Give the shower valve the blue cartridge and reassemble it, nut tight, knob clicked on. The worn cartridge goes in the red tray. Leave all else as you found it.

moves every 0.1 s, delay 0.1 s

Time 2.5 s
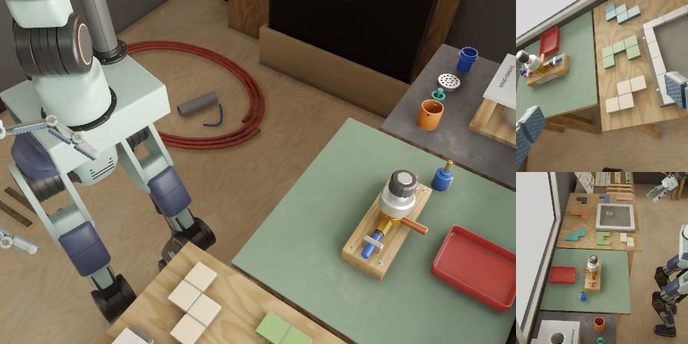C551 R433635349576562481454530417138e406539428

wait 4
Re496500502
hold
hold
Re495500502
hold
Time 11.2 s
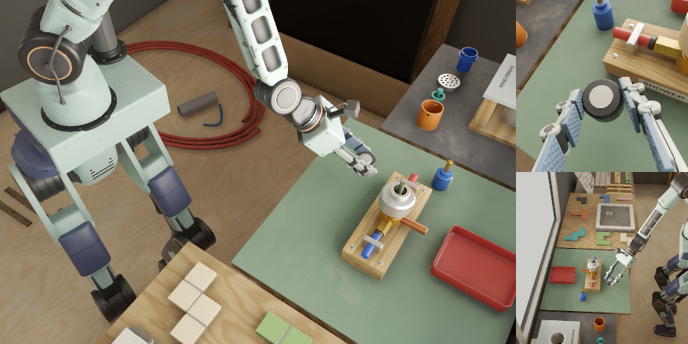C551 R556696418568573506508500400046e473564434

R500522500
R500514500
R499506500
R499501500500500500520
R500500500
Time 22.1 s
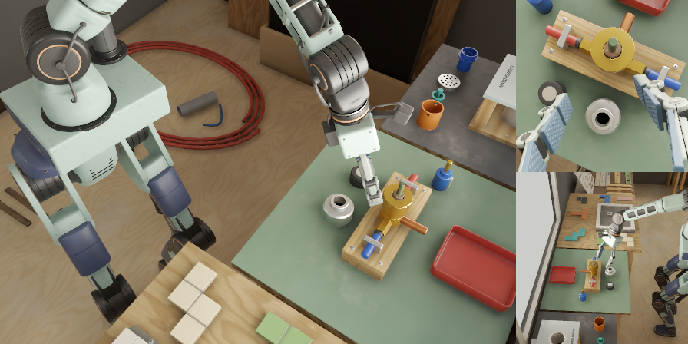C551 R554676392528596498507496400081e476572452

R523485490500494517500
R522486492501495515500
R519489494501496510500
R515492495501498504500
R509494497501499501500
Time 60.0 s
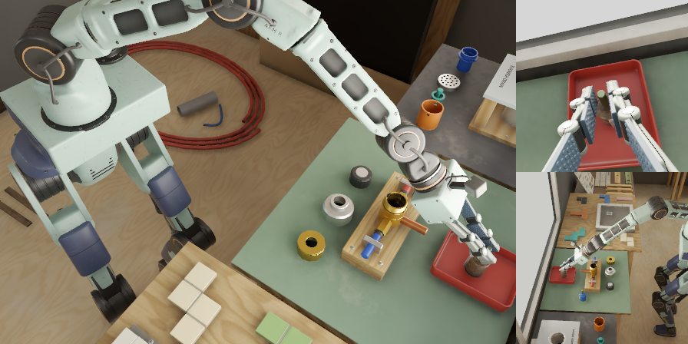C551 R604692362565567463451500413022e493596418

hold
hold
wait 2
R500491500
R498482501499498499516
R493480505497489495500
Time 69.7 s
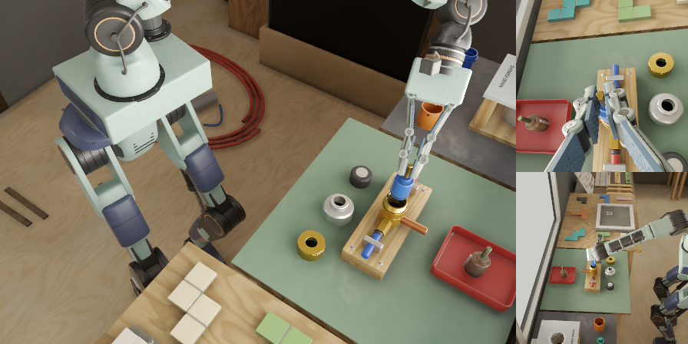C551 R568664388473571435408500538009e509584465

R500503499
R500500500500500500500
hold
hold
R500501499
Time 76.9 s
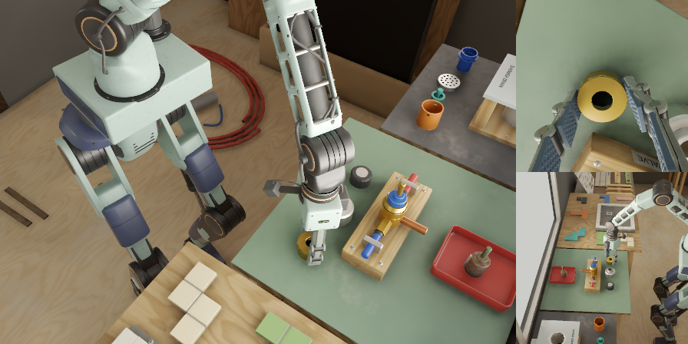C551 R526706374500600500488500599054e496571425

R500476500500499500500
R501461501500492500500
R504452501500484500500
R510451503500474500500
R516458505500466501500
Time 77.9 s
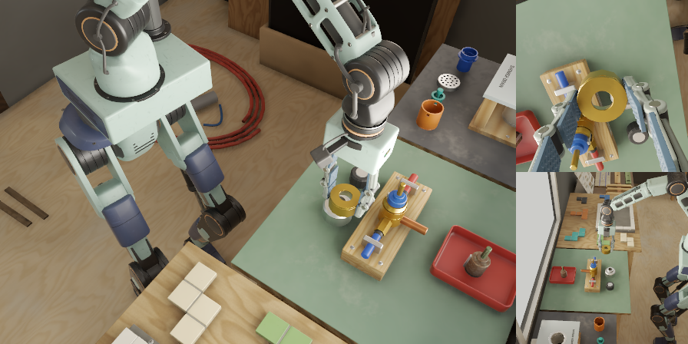C551 R541671378500600500416500554054e484559431

R543482514500455499500
R539489512501462499500
R535498511501471499500
R526512508500481499500
R516521505500489499500
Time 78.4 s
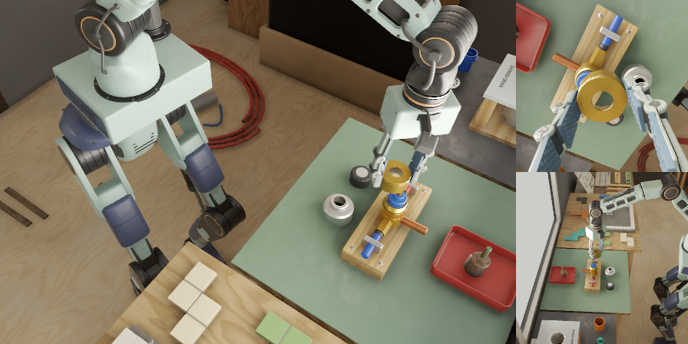C551 R562664385499600500402499481054e491565427

R508522502500495499500
R502518500
R499510500
hold
hold
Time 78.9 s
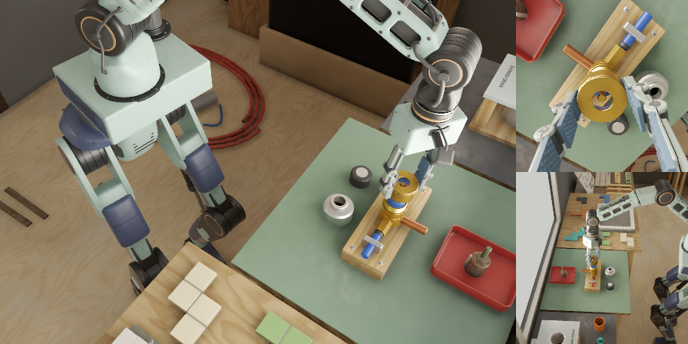C551 R567673386500600500404500471054e495570426

hold
R500501501
R500503501e503502504
R500509501
R500515500
R500516500
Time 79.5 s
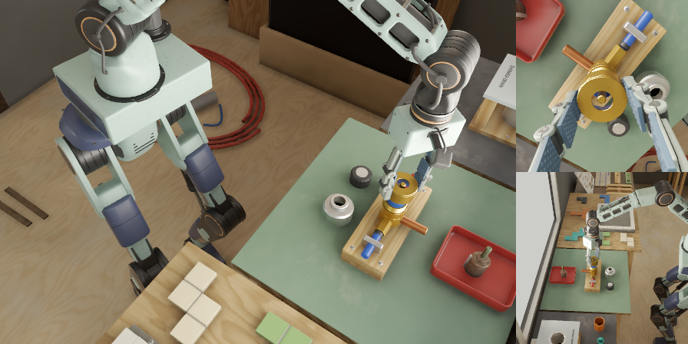C551 R567675386500600500404500471054e496571427

R500514500
R500512500
R500510500500501500500
R500505500500508500500
R500504500500516500500
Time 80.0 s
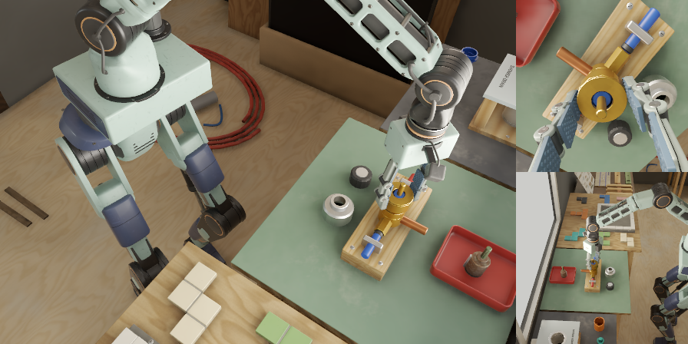C551 R567682386500600500404500472054e498574426

R500504500500526500500
R500504500500535500500
R500504500500543500500
R501504500500550500500e508504514
R501504500500554500500e509505516
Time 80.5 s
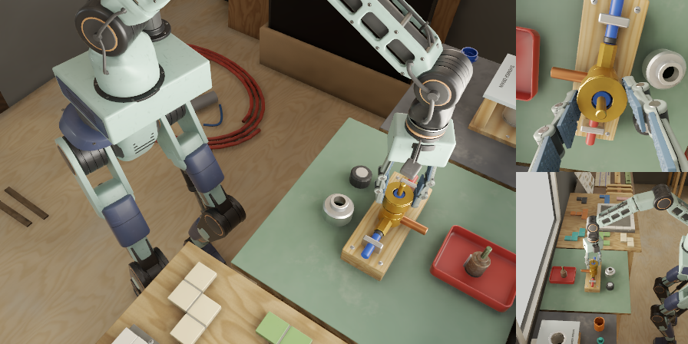C551 R567682386500600500403500525054e500574429

R501504500500554500500
R501504500500555500500
R501504500500554501500
R501504500500554501500
R501504500500554500500e509508514
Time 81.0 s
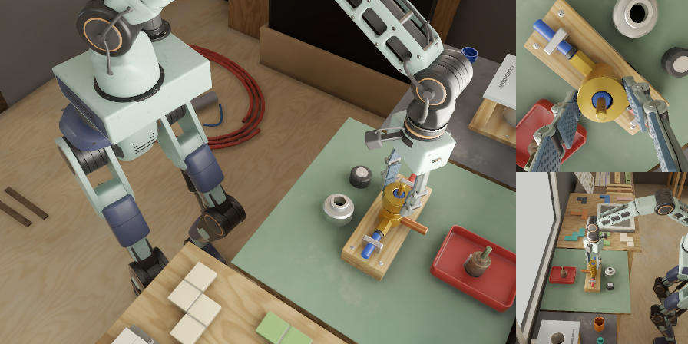C551 R567682386500600500470500595054e503576436

R501504500500554500500e509509514
R501504500501554500500e509510512
R501503500501555500500
R501503499501555501500
R501503499501555500500
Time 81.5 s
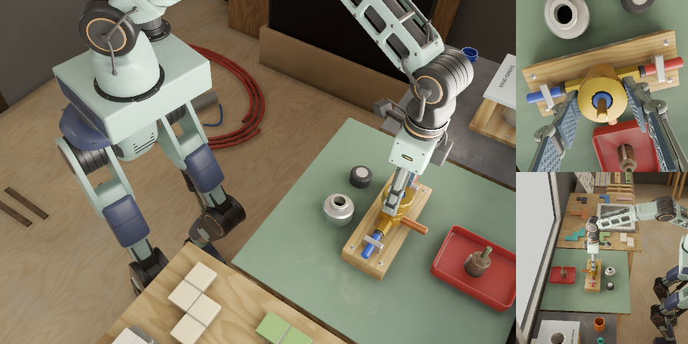C551 R567682387500600500564500577054e507580443

R501503499500555500500
R501503499500554500500e508511511
R501503499500554500500
R501503499500554500500
R501503499500554500500
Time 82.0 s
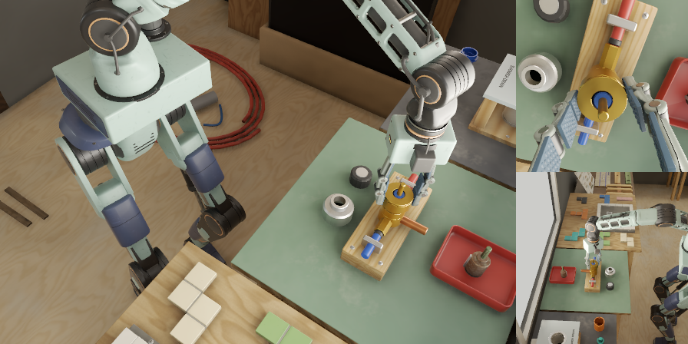C551 R567682387500600500599500486054e510584448

R501503499500554501500e507514510
R501503499500554501500
R501503499500555501500
R500503499501555501500
R500503499501554501500e506514506
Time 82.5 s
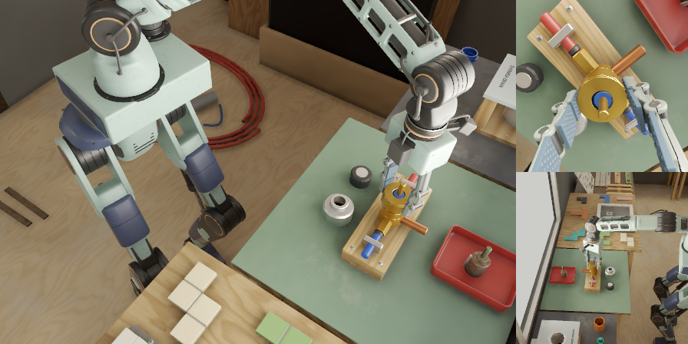C551 R567683387500600499541499409054e513590453

R500503499501554501500
R501503500501554501500
R501502500501550500500
R500502500501532500500e503509503
R500502500501512500500
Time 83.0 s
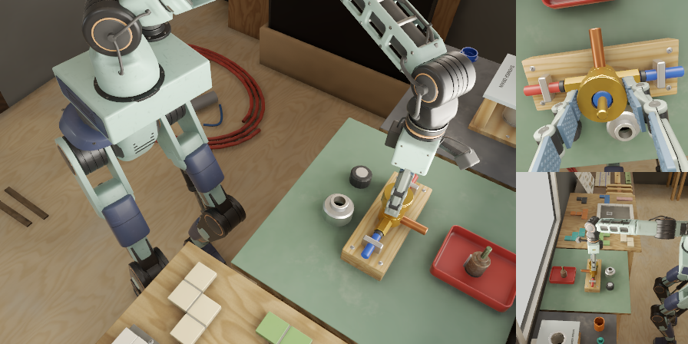C551 R567683387500600499447499415054e515595456

hold
hold
R500500500500500500500
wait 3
R500500500500500500512
hold
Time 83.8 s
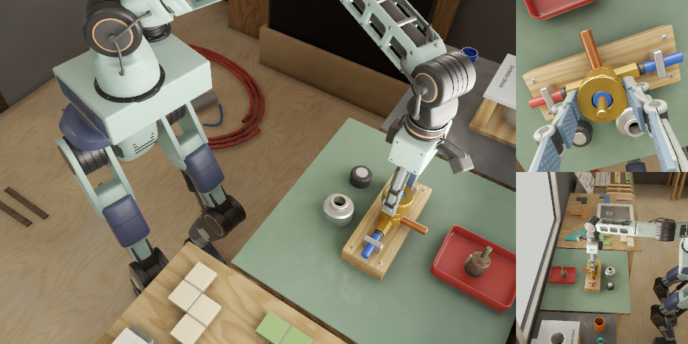C551 R567683387500600499438499421054e516596457

hold
hold
R500501500501492500500
R500502500501471500500
R500502499500453500500
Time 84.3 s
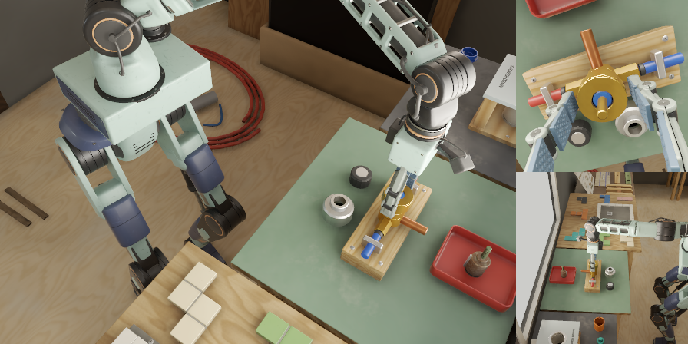C551 R567683387500600500442500418066e516596457

R500501500500445499500e496491495
R500500500500445499500
R500500500500445500500
R500499500500445500500
R500500500500445499500e496491494
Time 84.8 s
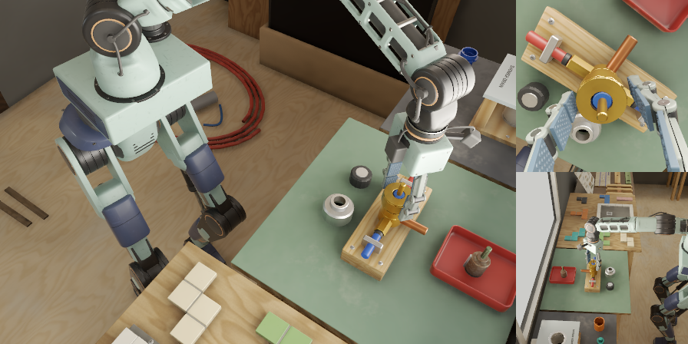C551 R567683386500600500534500406066e513591453

R500500500500446499500
R500500501499445500500
R500499500499445500500
R500500500500446500500
R500500500501446500500e495493490
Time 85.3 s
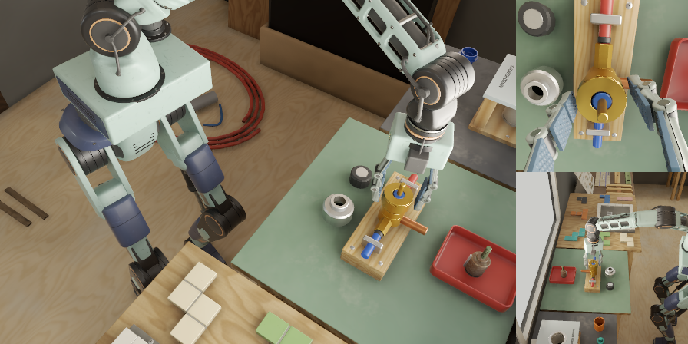C551 R567683387500600499599500483066e510585449

R500500500500445500500
R500500500500445499500
R500500499500446500500
R500500500500445500500e495493489
R500500500500445500500
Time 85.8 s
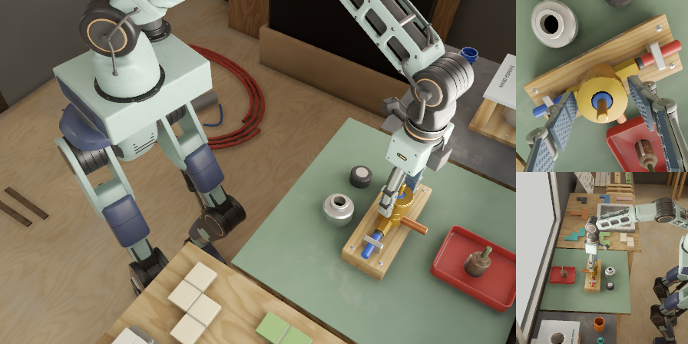C551 R567683386500600500565500576066e507580442

R500500500500446500500
R500500500500445500500
R500500500500446499500e494495490
R500499500500445499500
R499500500500451500500
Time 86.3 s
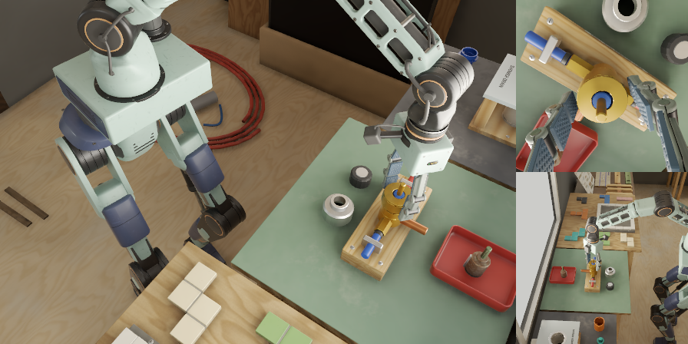C551 R567683386500600500467500594066e504577436

R500500500500465500500
R500500500500480500500
R500500500500492500500
hold
R500500500
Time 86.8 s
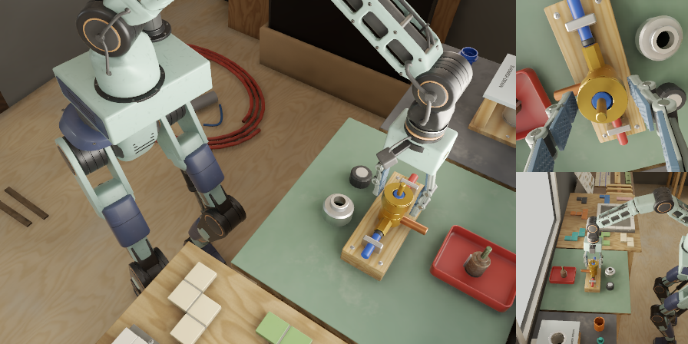C551 R567683386500600500421500562066e501575432

R500500500500500500460
R500500500500500500460
R500500500500500500460
R500500500500500500460
R500500500500500500490
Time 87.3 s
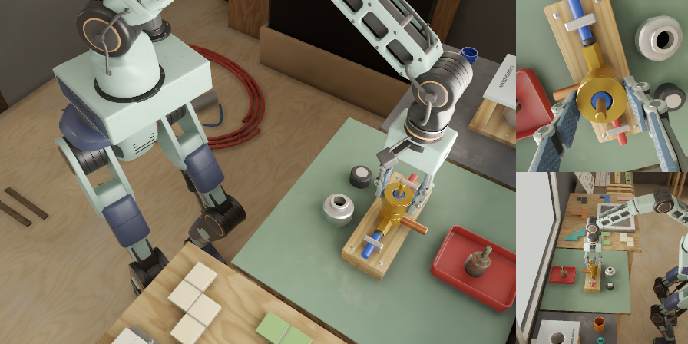C551 R567683387500600500421500562055e501575432

R500500500500500500490
R500500500500503500490
R500501500500511500500
R500501500500522500500
R500501500500538500500e506504511
